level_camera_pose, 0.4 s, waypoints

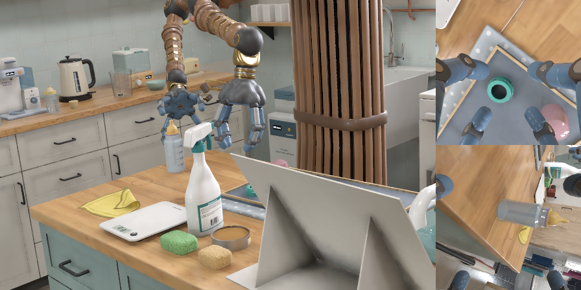R -168 525 2241, 10 42 -90, -67 -64 -37, 169, tips 0 -95 179, 95 0 179, 0 94 179, -95 0 179. L 12 479 1768, -19 97 -18, -56 4 82, 70, tips 0 45 179, 45 0 179, 0 -45 179, -45 0 179. Camera 632, -2 26 96, 100 9 0
R458631810510542410433436463169t500500500i500500500m500500500r500500500 L503620692481597482444504582070t500500500i500500500m500500500r500500500

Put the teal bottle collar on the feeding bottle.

R458631810510542410433436463170i500500499m500501499r499500499 L513639678500600500442500581070
